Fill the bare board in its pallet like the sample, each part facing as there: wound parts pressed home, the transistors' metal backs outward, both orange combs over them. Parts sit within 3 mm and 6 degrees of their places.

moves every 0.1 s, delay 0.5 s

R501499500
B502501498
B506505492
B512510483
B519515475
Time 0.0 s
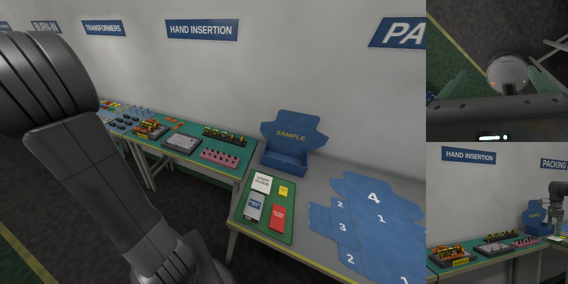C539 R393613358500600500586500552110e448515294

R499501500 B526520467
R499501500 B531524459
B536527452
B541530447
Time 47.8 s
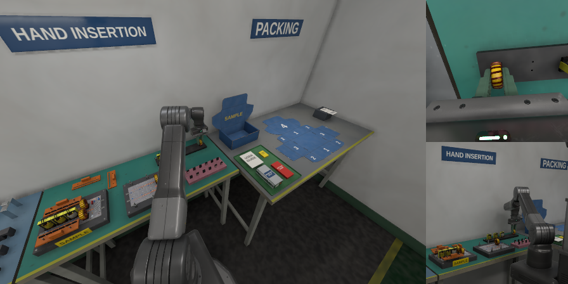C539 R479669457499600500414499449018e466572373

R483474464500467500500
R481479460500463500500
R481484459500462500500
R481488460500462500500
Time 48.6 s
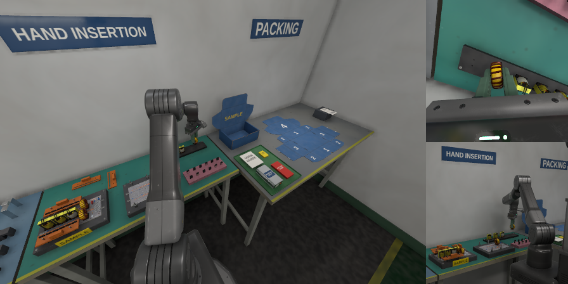C539 R470652438500600500460500408018e462549357

R481492459499463500500
R481493460500462500500
R481492460500462500500
R481492460500462500500
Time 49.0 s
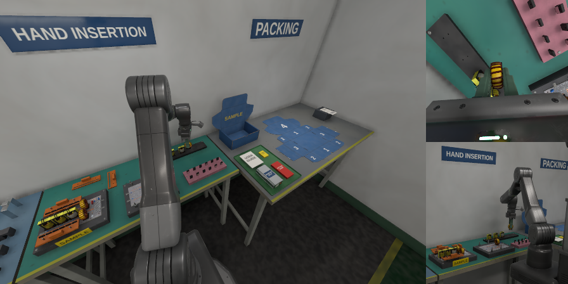C539 R462648422500600501516501401018e459537345

R481493460500462500500
R482494460499462500500
R482494460499462500500
R481495460500462500500
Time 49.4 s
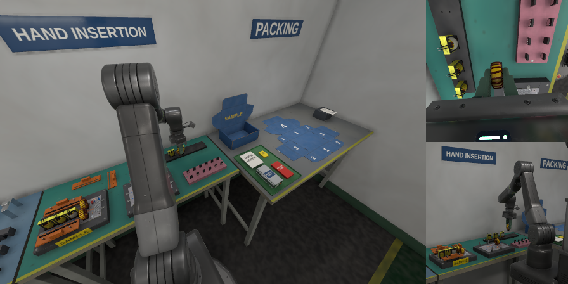C539 R454645405500600500567500426018e456528332

R481497460500463500500
R481500460500463500500
R482504461499463500500
R485513467499468500500
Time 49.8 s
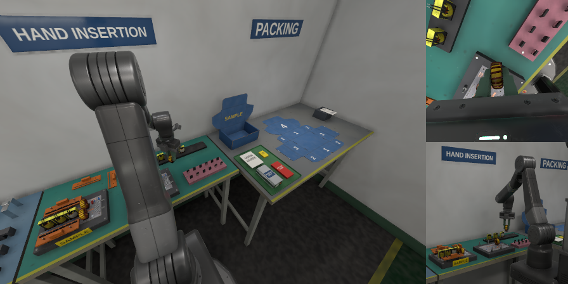C539 R445642388500600500597500474018e454522320

R489522475500476500500
R494528486500487500500
R498529495
R500526500
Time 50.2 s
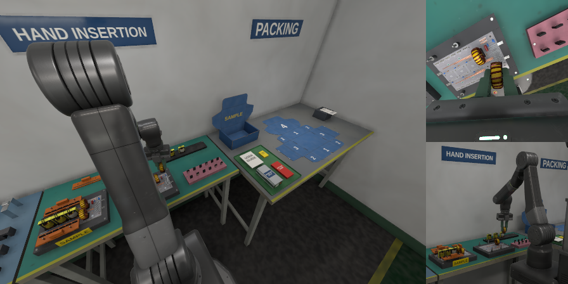C539 R437643371501600500595499530018e452518309

R501521500
R501514499
R500508499
R500503499
